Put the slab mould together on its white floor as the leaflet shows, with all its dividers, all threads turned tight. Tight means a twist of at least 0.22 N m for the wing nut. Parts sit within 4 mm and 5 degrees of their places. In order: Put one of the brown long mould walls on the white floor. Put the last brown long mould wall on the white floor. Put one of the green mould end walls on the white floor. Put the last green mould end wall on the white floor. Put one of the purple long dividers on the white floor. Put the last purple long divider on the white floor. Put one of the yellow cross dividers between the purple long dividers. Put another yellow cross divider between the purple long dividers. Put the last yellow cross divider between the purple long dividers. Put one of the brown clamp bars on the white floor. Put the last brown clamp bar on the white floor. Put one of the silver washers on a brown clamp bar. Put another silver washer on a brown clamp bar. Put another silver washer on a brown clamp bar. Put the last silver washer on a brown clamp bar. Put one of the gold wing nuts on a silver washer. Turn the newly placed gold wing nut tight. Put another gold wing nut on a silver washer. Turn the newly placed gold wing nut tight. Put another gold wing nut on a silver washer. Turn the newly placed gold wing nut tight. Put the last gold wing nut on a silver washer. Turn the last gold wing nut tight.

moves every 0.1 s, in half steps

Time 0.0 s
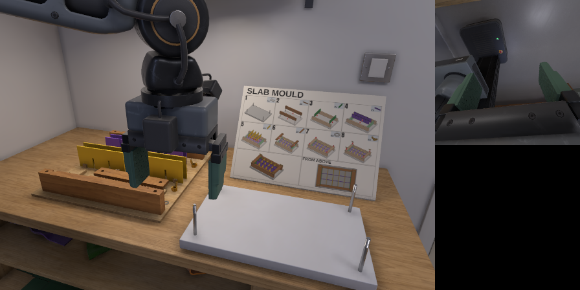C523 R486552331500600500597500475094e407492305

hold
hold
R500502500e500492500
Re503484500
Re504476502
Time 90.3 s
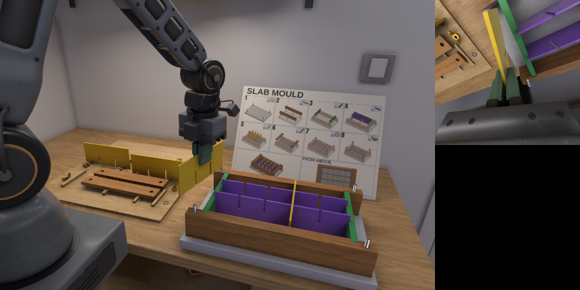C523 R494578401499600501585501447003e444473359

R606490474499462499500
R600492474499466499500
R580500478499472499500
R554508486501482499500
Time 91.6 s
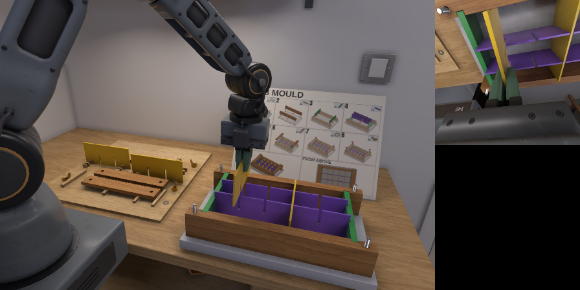C523 R514579396500600501595500470003e457479361

R500520500
R500528500
R500536500
R500544500
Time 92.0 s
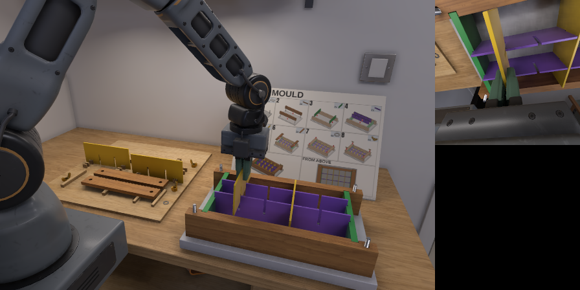C523 R515584396500600501595500470003e459481363

R500548500
R500550500
R500548500
R499538499
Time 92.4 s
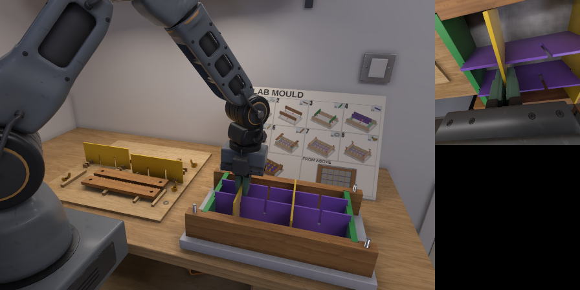C523 R515594396500600501595500470003e464485366

R500524500
R500512500
hold
R499502501500500500500
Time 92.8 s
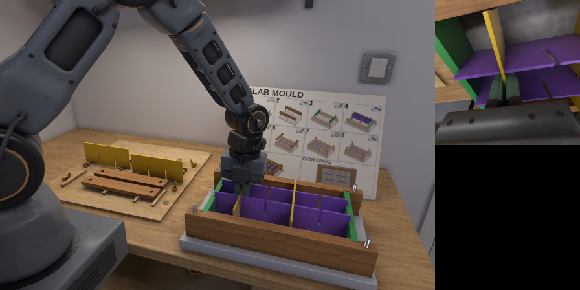C523 R515599396500600500595500470003e466486367

hold
hold
R500502500500500500513
hold
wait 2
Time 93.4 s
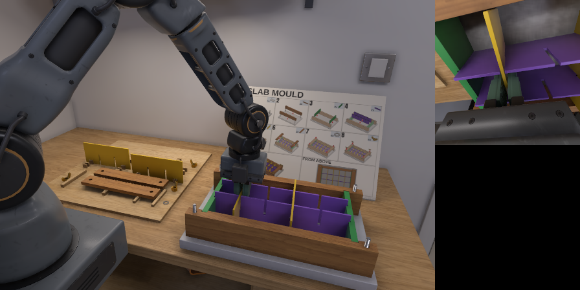C523 R515599396500600500595500470011e466486367

hold
hold
R500494500
R500474500
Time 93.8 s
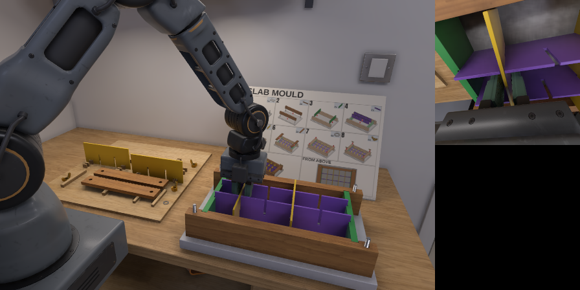C523 R515598396500600500595500470016e466486367

R497452503500502500500
R484438512500508500500
R465438524500514500500
R441458540500524500500
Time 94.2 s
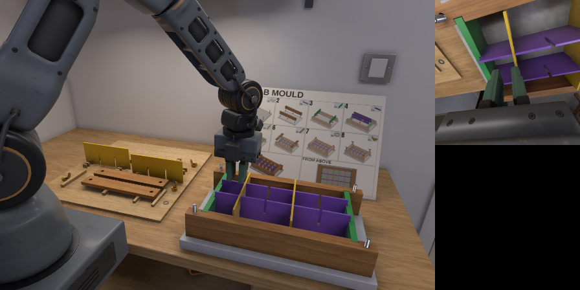C523 R511587398500600500594500465016e459481364

R424480553500532500500
R415494561500536500500
R412496561501538501500
R412496558501538501500
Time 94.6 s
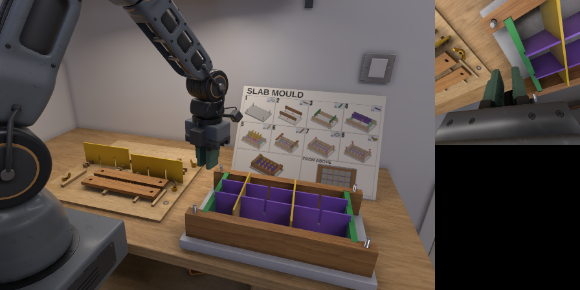C523 R492584411500600500580500440016e449478367

R414494560501538501500
R412496561499538501500
R414496560499536501500
R414496560501536501500
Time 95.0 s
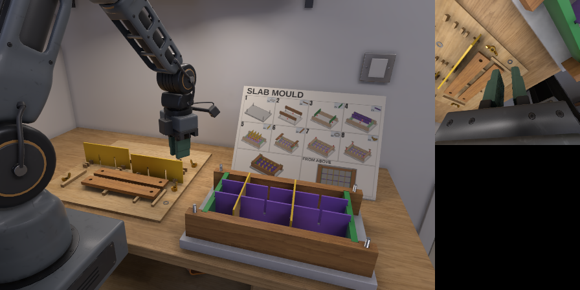C523 R473583424500600499561499420016e442477370

R413494562503536500500
R413494562501538501500
R413494562501538501500
R414496560501538501500
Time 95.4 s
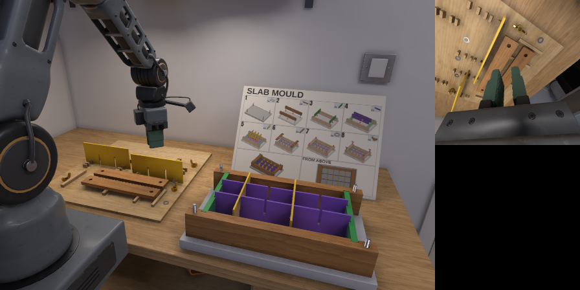C523 R457582435500600500540500408016e435477375

R412496561500536500500
R415496561500536500500
R413496562501538501500
R415494561501538501500
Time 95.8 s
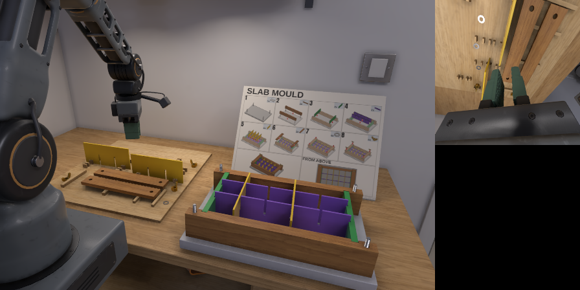C523 R437581449500600500510500401016e429480381

R414494560501536501500
R412496561501536501500
R412496561500538500500
R418498558500536500500
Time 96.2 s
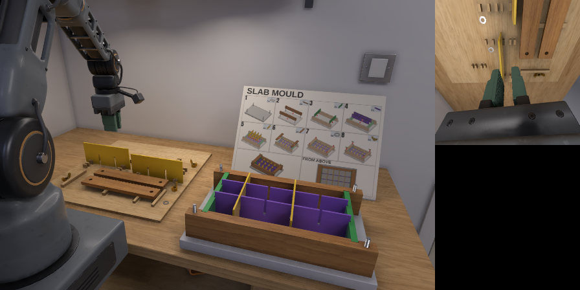C523 R418580462500600500484500401016e422485389

R425502552501532501500
R450522534501522501500
R477538516
R496530504501504501500
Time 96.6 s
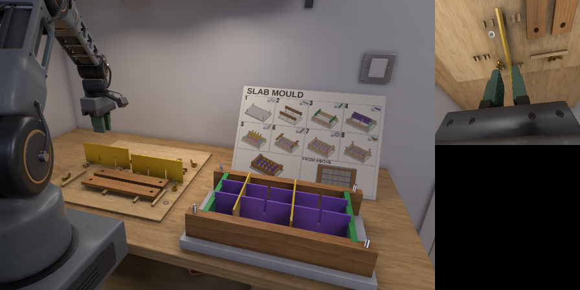C523 R409585468500600500471500404016e417491396

R500512500
R501502499500500500500
hold
hold
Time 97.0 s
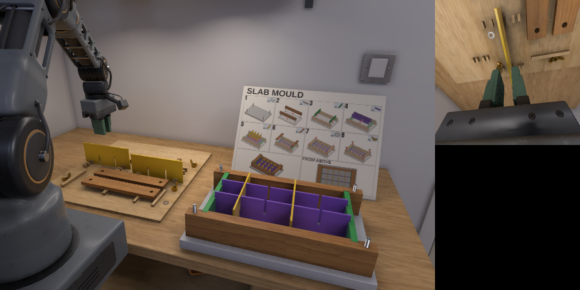C523 R409585468500600500470500405016e417492396

R501516501
R501534501
R501544501
R500542500
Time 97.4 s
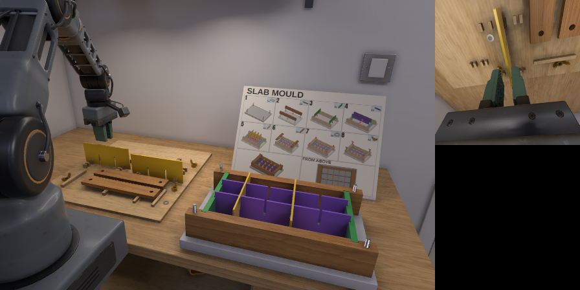C523 R410591468500600500470500404016e417494399

R500542497
R500542500
R500540500
R500536500
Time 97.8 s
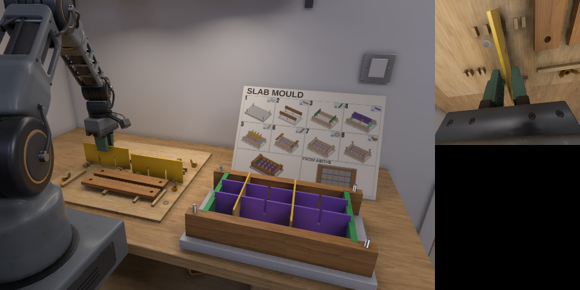C523 R410601468500600500470500405016e416498402

R500522500
hold
hold
R500498500500500500484
hold
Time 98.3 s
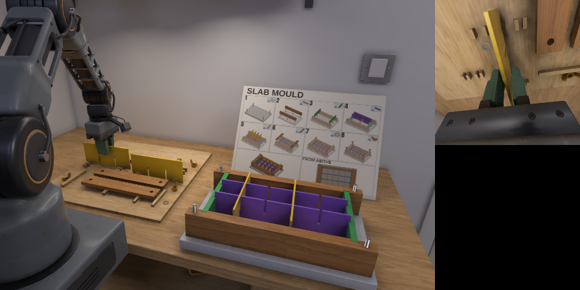C523 R409603468500600500470500405016e416500403

hold
hold
hold
hold
R501496499
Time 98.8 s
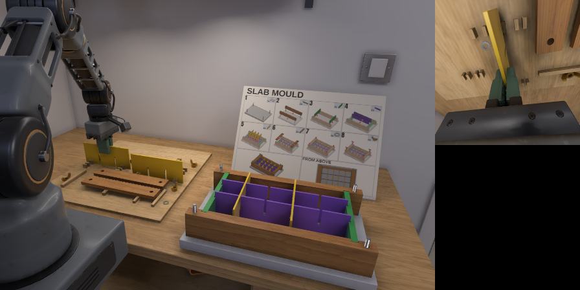C523 R409603468500600500470500404003e416500403

R501474499
R507450496500496500500
R529434482500488500500
R556432463500480500500
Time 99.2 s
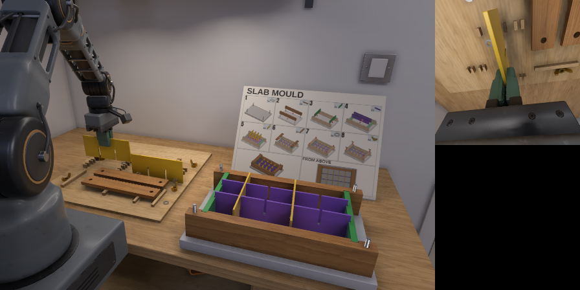C523 R411596467500600500472500404003e418494399

R575436451500474500500
R580442449500470500500
R583448446499468499500
R586454443499468499500
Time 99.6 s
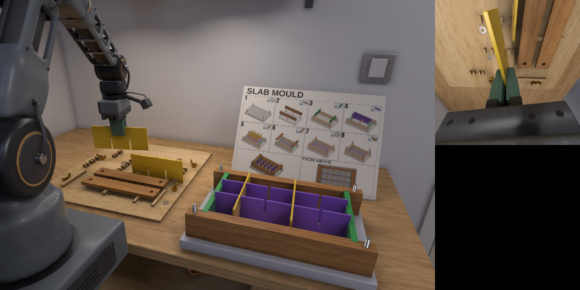C523 R428582456500600501495501400003e425483387

R591462442499466499500
R592470441499466501500
R594478439499464501500
R594486439499464499500
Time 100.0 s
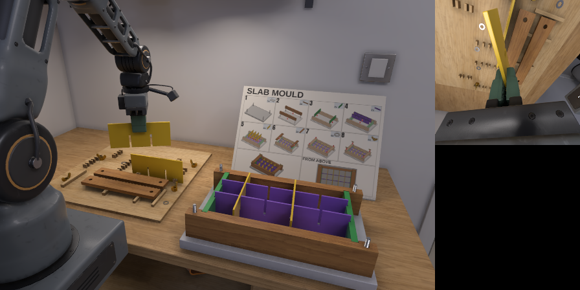C523 R447575443499600500520501402003e431477376

R596494440500464497500
R595500441499464499500
R596502440500464500500
R595502438500466500500
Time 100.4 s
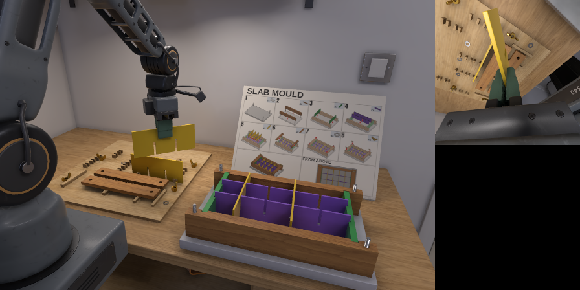C523 R467574431499600501545501410003e437475370

R597502437499464499500
R598502438499464499500
R596504440499464499500
R596504440499464499500
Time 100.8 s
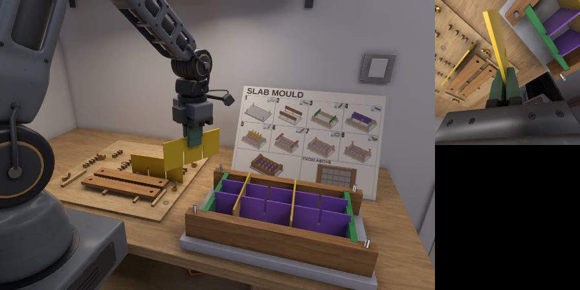C523 R484575420499600501563501423003e444475366

R598502438499464499500
R598502438500464500500
R596502440500464500500
R596502440500464497500
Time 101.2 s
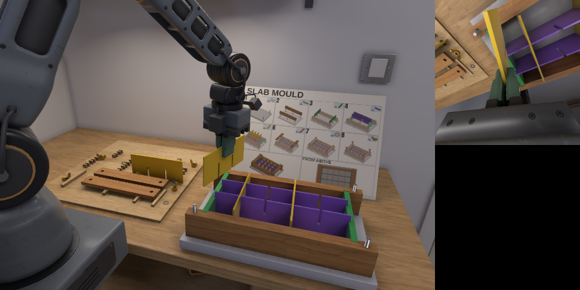C523 R504575407499600501581501442003e452477363

R595502441500464497500
R591504442499466499500
R573510453499474499500
R551516467500482500500
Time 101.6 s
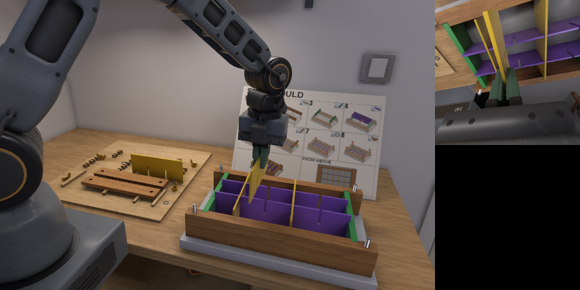C523 R525576394500600500594500466003e462482361

R525512486500490500500
hold
hold
hold
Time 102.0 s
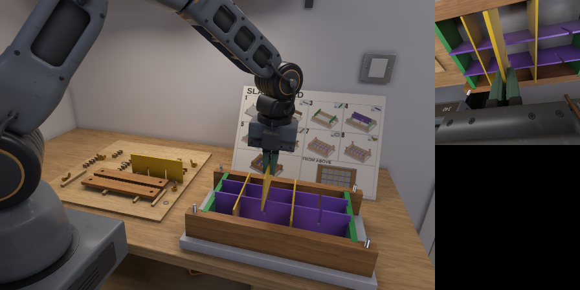C523 R528578392500600500595500470003e464483361

R500508500
R500518500
R500524500
R500528500
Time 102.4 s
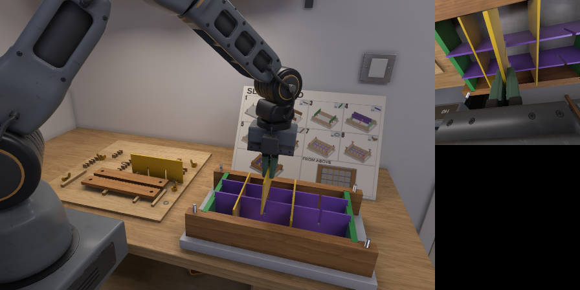C523 R528581392500600500595500470003e465484361

R500540500
R500552500
R500560500
R500558500
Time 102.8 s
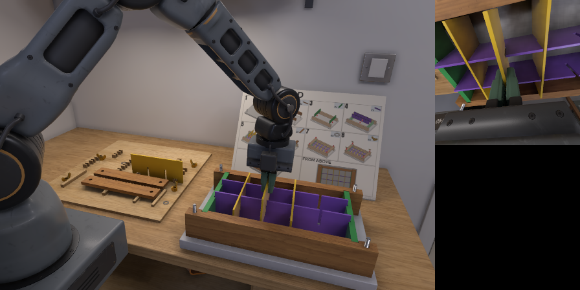C523 R528591392499600500595501470003e470488363

R500548500
R500534500
R500516500
hold
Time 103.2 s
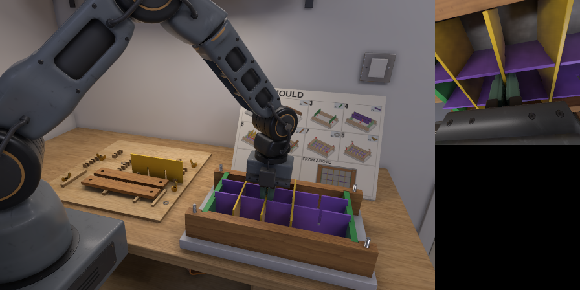C523 R528598392500600500595500470003e473491365

R500500500
hold
R500500500500500500513
hold
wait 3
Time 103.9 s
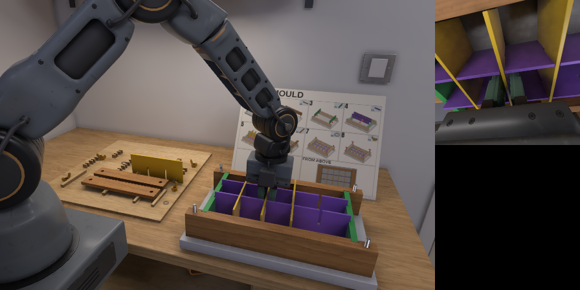C523 R529599392500600500595500470016e473491365

hold
R500496500
R500476500
R497452503500502500500
